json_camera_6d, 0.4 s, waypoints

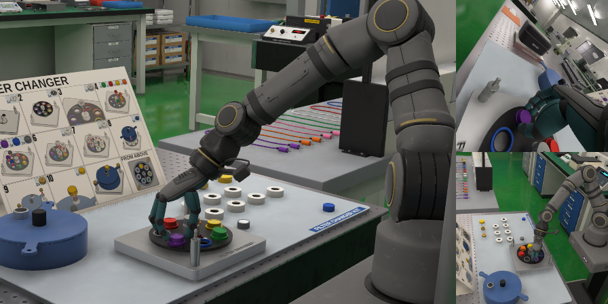R -90 139 1308, -4 96 26, -97 2 -23, 25, tips 13 19 104, 20 56 105, 6 55 104. Base. Camera 537, 4 -97 -26
{"arm": {"position": [-0.090, 0.139, 1.308], "rotation": [0.229, 0.264, -0.937, -0.973, 0.023, -0.231], "gripper": 0.025, "thumb": [0.013, 0.019, 0.104], "index": [0.020, 0.056, 0.105], "middle": [0.006, 0.055, 0.104]}, "base": [0.000, 0.000, 0.000]}

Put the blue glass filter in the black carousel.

{"arm": {"position": [-0.076, 0.093, 1.309], "rotation": [0.224, 0.261, -0.939, -0.974, 0.022, -0.227], "gripper": 0.033, "thumb": [0.013, 0.015, 0.104], "index": [0.020, 0.061, 0.105], "middle": [0.006, 0.061, 0.105]}, "base": [0.000, 0.000, 0.000]}
